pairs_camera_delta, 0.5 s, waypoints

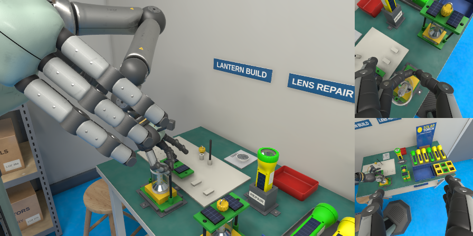R -72 -14 291, 60 51 61, 48 38 -79, 126, tips 0 -75 145, 23 74 147, 0 74 147, -23 74 147. L -25 145 757, 50 84 21, -38 43 -82, 3, tips 0 12 144, 23 -82 144, 0 -8 146, -23 -78 145. Base. Camera 587, -2 -91 -41

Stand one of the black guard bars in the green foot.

R: position x=+0 y=+0 z=+1 rotation rx=-0.1 ry=+0.0 rz=+0.0 | L: position x=+0 y=+21 z=+11 rotation rx=+0.0 ry=+0.0 rz=+0.1 grip=-3 thumb thumb_x=+0 thumb_y=-8 thumb_z=-3 index index_x=+0 index_y=+0 index_z=+0 middle middle_x=+0 middle_y=+13 middle_z=-6 ring ring_x=+0 ring_y=+0 ring_z=+0 | base forward=+0 left=+0 turn_left=+0.0
